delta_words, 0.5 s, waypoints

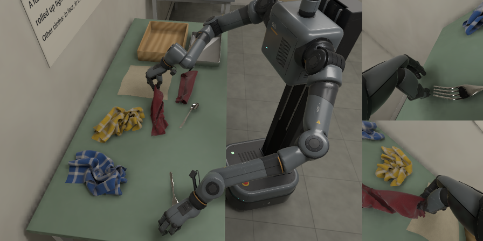R -123 860 1018, 0 100 0, -100 0 9, 0, tips 16 36 125, 24 50 125, 6 47 124, -14 43 56. L -30 938 370, -24 96 -15, 80 28 52, 37, tips 15 -19 124, 26 -73 125, 6 -73 124, -13 -40 67. Base. Camera 963, 1 73 68, 100 -1 0

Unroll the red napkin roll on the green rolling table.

R away 1t505534485i499485494m500487492r500499500 L right 1 up 11 near 1 tipaway 0 close 1t501500500i500499500m500500500r500500500 B500500500
